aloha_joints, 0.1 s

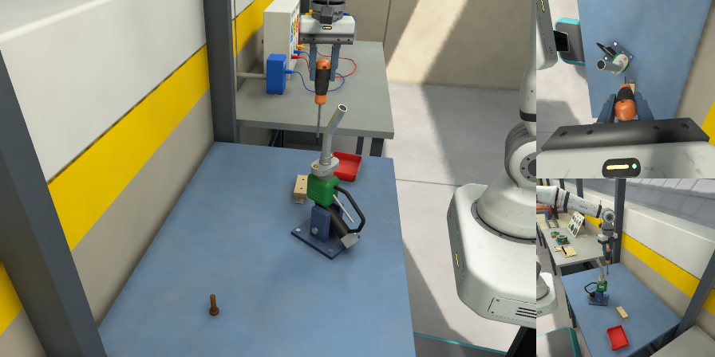R joints 11 7 102 0 71 -113, 501 -86 428, 1 0 -100, 98 21 0, 32. Torso joints 511. Base. Camera 383 816 744, 22 -81 -55, -97 -26 0
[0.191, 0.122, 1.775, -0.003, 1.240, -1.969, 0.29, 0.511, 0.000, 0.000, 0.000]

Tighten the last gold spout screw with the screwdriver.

[0.198, 0.074, 1.829, -0.007, 1.238, -2.424, 0.21, 0.511, 0.000, 0.000, 0.000]
